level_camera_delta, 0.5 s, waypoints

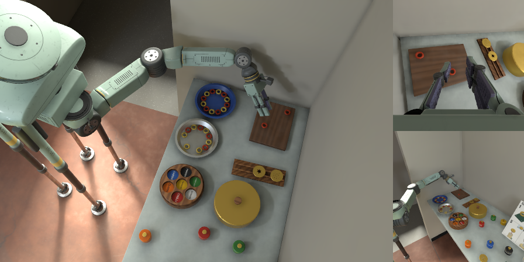R 303 1334 756, 45 71 -54, -55 -26 -79, 33. Base. Camera 1473, 1 90 44, 100 -1 0

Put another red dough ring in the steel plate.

R512598490502497497500
